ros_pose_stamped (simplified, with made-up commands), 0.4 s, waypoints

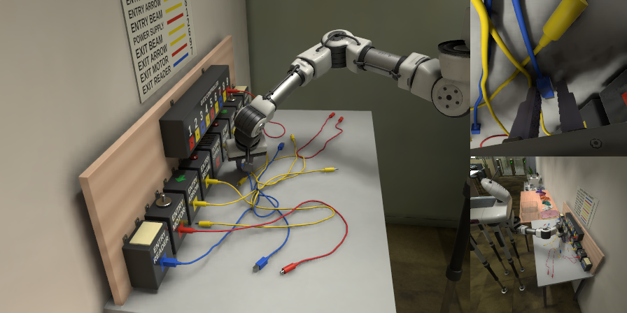R 794 -45 18, 24 -48 -84, 90 44 0, 20. Base. Camera 515 1052 643, 24 -85 -47, -97 -23 -8
pose: {position: {x: 0.7945, y: -0.0447, z: 0.0184}, orientation: {x: 0.507, y: 0.815, z: -0.148, w: 0.237}}
gripper: {position: 0.0198}
base: {forward: 0.0000, left: 0.0000, turn_left: 0.000}

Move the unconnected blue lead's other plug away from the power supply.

pose: {position: {x: 0.7938, y: -0.0440, z: 0.0164}, orientation: {x: 0.507, y: 0.817, z: -0.147, w: 0.233}}
gripper: {position: 0.0000}
base: {forward: 0.0002, left: 0.0000, turn_left: 0.000}
